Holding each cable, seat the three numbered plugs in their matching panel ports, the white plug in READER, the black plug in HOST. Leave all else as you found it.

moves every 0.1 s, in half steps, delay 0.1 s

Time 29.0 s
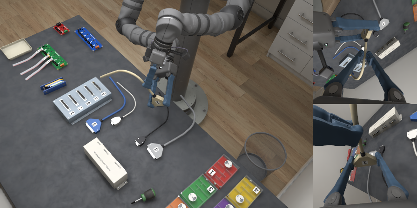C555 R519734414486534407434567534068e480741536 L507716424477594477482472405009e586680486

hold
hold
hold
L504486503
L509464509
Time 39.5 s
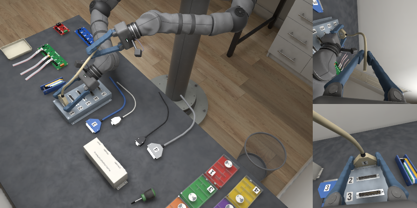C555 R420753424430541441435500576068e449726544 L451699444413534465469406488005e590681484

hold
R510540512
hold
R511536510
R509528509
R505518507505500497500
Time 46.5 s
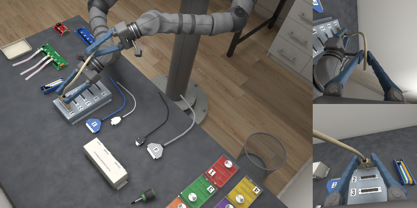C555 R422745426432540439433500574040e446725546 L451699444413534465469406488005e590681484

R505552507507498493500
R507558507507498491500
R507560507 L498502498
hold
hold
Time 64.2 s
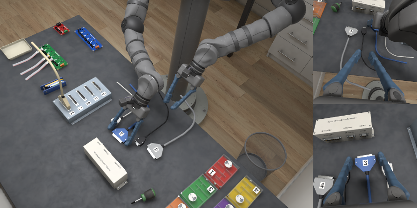C555 R481764395455577454428500569086e489717506 L531742421452577458434500575026e634660475

R500448500
R500466500
hold
R500494500
hold
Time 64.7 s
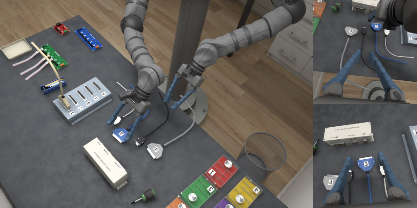C555 R481755395455577454428500569086e489716505 L531742421452577458434500575026e634660475

hold
hold
R507492531498494502500
R517482563494486501519
R528474597491480503500
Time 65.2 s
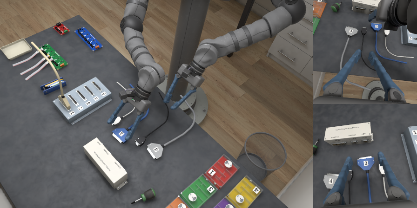C555 R482754397456576453427500568086e488717506 L531742421452577458434500575026e634660475

R538468613491476505500
R553468619491476507500
R563466619491476507500 L497498495
R574468614491478507500 L480492473
R581468609491478507500 L462486444
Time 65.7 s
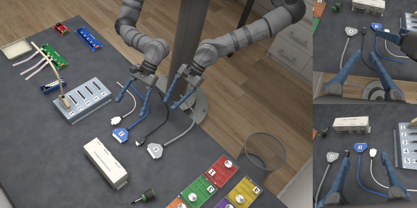C555 R492748420463571440416502554105e480734525 L531742420452577458434500575026e634660475

R588470604491480507500 L435484422500498498500
R595472599491480505500 L416490415500496498500
R601472594491482505500 L396508436502496498500
R606474591491482505500 L388528465502496498500
R609474585491482507500 L396548507502496498500
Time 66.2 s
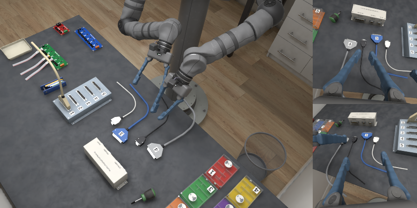C555 R511741441470565430409502541105e483743539 L515741406453578458433499574026e617664475

R611474581491482507500 L411558539500494498500
R610476575493484507500 L437556553e440516519
R603478568493486505500 L458544550
R587484555493490503500 L477528533
R567486540495492503500
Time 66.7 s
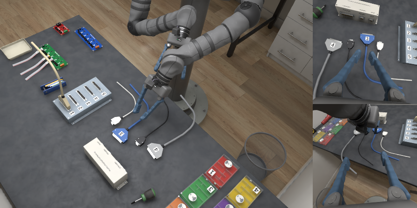C555 R533736457476559423405500530105e494749546 L500751413455579458431500572026e598672479

R541492524
R521496511 L500502502
hold
hold
hold
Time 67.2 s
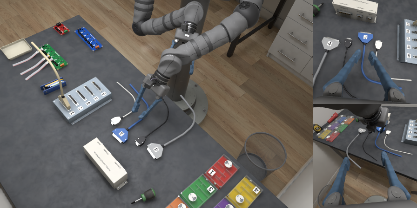C555 R540735462477557421404499528105e499750547 L499752414455579457431500572026e597672480

R500500500 L495518495
L491534491
L488546488500502500500
L488546488
L493542493
L494540497
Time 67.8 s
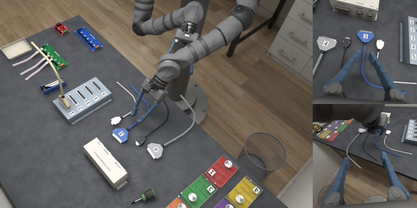C555 R540735462477558421404499528105e500750547 L498758412455579458431500573026e593679482

L498536498
L500532498
L500522500
hold
hold
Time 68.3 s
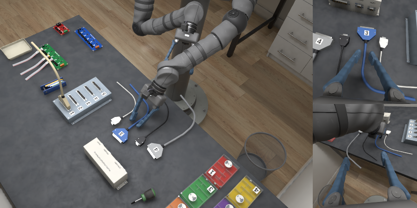C555 R540735462477558421404499528105e500750547 L497765412455579458431500573026e591684484

L500506500500500500490
L500506500500500500490
L500506500500500500490
hold
L498506500500500500491
L498504500500500500492
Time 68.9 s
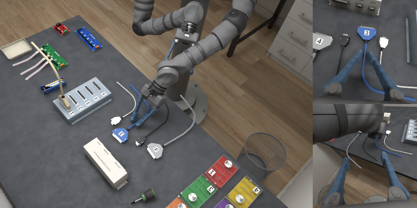C555 R540735462477557421404499528105e500750547 L498766412455579458431500573016e591685484

L498504500500500500492
L498504500500500500492
L498504500500500500492
hold
hold
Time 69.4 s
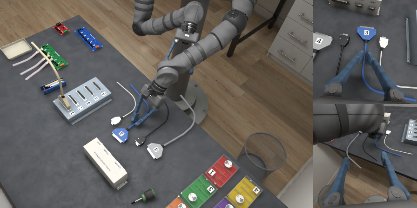C555 R540735462477558421404499528105e500750547 L497766412455579458431500573007e590685484

hold
L500490500
L500476500
L500456498502496502500e510462487
L500440500506490503500
L500432500509484505500
L500432500513478508500
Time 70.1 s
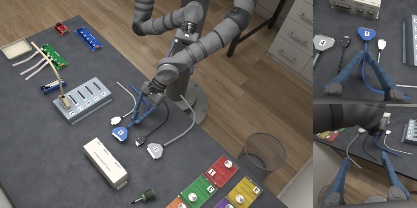C555 R540735462477558421404499528105e500750547 L497760412455579457430499571007e592680483

L502434500514472512500
L502436500518466515500
L502440502520462515500
L501442506520462515500
L502446510520460515500e502450498
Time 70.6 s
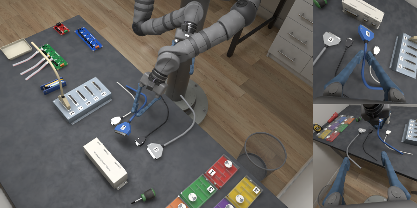C555 R540735462477558421404499528105e499750547 L498747412457580457418485555007e594670481

L504448515520460515500
L503452519522460515500
L504454525522460515500
L506458529522460515500
L507460533520460515500
